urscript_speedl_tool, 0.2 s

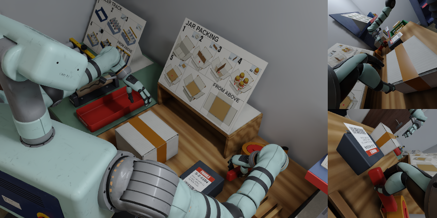R 260 1006 757, 0 99 10, -75 -7 65, 16, tips 15 26 104, 17 55 107, 4 54 106. L -96 901 1020, 15 98 -9, -85 18 49, 56, tips 13 -5 105, 17 -73 105, 4 -74 105. Base. Camera 1084, 0 68 74, 100 0 0

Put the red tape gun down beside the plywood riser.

speedl(in_tool([-0.027, 0.005, 0.126, 0.03, 0.21, 0.00]), a=5) # right
rq_move(253) # right
set_thumb([0.000, 0.000, 0.000]) # right
set_index([0.000, 0.000, 0.000]) # right
set_middle([0.000, 0.000, 0.000]) # right
speedl(in_tool([0.000, 0.002, -0.001, 0.00, 0.00, 0.00]), a=5) # left
rq_move(77) # left
set_thumb([0.000, 0.000, 0.000]) # left
set_index([0.000, 0.000, 0.000]) # left
set_middle([0.000, 0.000, 0.000]) # left
set_base([0.000, 0.000, 0.00])
